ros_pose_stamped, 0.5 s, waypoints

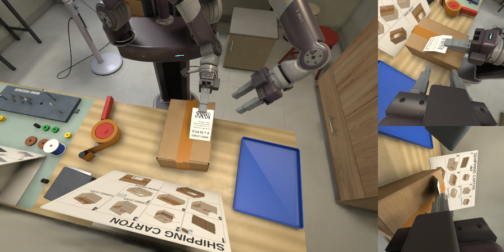R 467 156 171, 90 -17 -41, 40 -6 91, 0. L 474 273 215, 5 -66 -75, -100 -8 0, 50. Base. Camera 813 103 680, -48 0 -88, 3 100 -1
right_pose: {position: {x: 0.4672, y: 0.1559, z: 0.1706}, orientation: {x: 0.642, y: 0.539, z: 0.344, w: 0.423}}
right_gripper: {position: 0.0002}
left_pose: {position: {x: 0.4744, y: 0.2731, z: 0.2147}, orientation: {x: 0.687, y: -0.636, z: 0.257, w: 0.240}}
left_gripper: {position: 0.0498}
base: {forward: 0.0000, left: 0.0000, turn_left: 0.000}

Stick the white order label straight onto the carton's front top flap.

right_pose: {position: {x: 0.4668, y: 0.1564, z: 0.1352}, orientation: {x: 0.631, y: 0.535, z: 0.358, w: 0.433}}
right_gripper: {position: 0.0003}
left_pose: {position: {x: 0.4742, y: 0.2729, z: 0.2148}, orientation: {x: 0.687, y: -0.636, z: 0.257, w: 0.240}}
base: {forward: 0.0001, left: 0.0002, turn_left: 0.000}
